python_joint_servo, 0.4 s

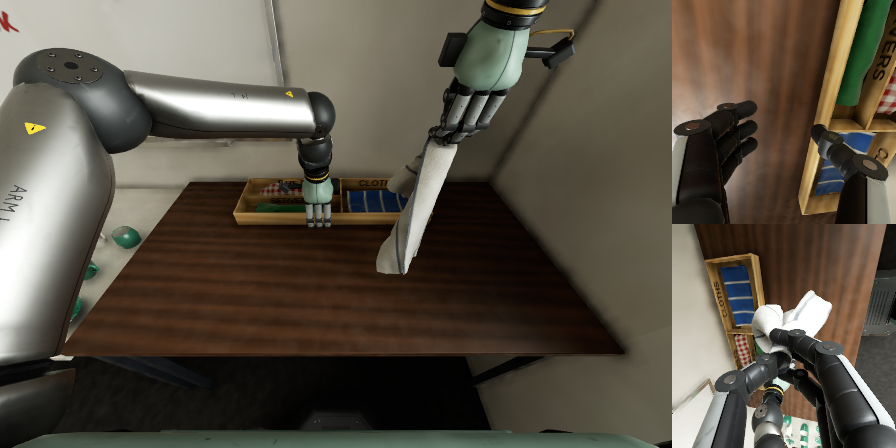R joints 159 28 -126 100 -77 45 -28, 510 -188 455, 26 1 -97, -97 -1 -26, 0, tips 0 -5 145, 23 -5 143, 0 12 150, -23 -3 143. L joints 114 10 -117 81 -69 19 -18, 616 48 163, 14 0 -99, 99 1 14, 57, tips 0 38 145, 23 -36 146, 0 -36 147, -23 -36 147. Torso joints 688. Base. Head 0 46. Camera 134 1 616, 70 0 -72, 0 -100 0
right.servo_j([2.780, 0.487, -2.195, 1.747, -1.341, 0.780, -0.497])
right.gripper.move(0.000)
right.move_thumb(0.000, -0.005, 0.145)
right.move_index(0.023, -0.005, 0.143)
right.move_middle(0.000, 0.012, 0.150)
right.move_ring(-0.023, -0.003, 0.143)
left.servo_j([1.986, 0.167, -2.037, 1.416, -1.196, 0.328, -0.311])
left.gripper.move(0.057)
left.move_thumb(0.000, 0.038, 0.145)
left.move_index(0.023, -0.036, 0.146)
left.move_middle(0.000, -0.036, 0.147)
left.move_ring(-0.023, -0.036, 0.147)
torso.move(0.688)
base.move(0.000, 0.000, 0.000)
head.move(0.000, 0.799)

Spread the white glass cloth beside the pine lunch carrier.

right.servo_j([2.786, 0.491, -2.191, 1.754, -1.343, 0.782, -0.493])
right.move_thumb(0.000, 0.009, 0.136)
right.move_index(0.023, -0.007, 0.142)
right.move_middle(0.000, -0.006, 0.142)
right.move_ring(-0.023, -0.004, 0.142)
left.servo_j([1.989, 0.170, -2.034, 1.426, -1.198, 0.325, -0.305])
left.move_middle(0.000, -0.037, 0.147)
left.move_ring(-0.023, -0.037, 0.147)
base.move(0.001, -0.001, 0.000)
